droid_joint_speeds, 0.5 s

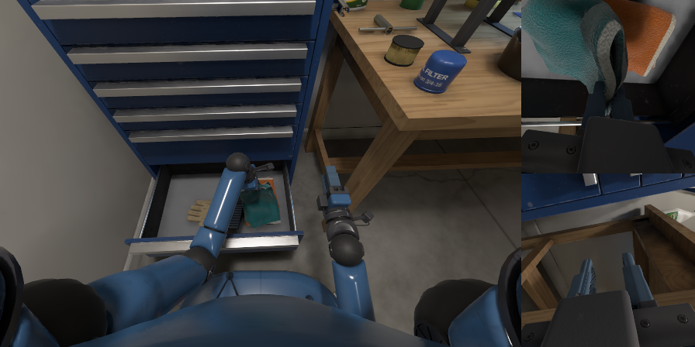R joints -4 -31 140 -11 -20 -80, 459 -206 400, 100 0 0, 0 0 100, 36. L joints -18 17 91 11 -92 112, 553 15 173, 19 -26 -95, 98 6 18, 12. Torso joints 157. Base. Head 0 55. Camera 102 0 912, 57 0 -82, 0 -100 0

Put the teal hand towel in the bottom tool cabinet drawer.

[0.00, 0.00, 0.00, 0.00, 0.00, 0.00, 0.62, 0.05, 0.14, -0.42, 0.04, 0.28, -0.10, 0.92, 0.000, 0.000, 0.000, 0.000, 0.00, 0.00]
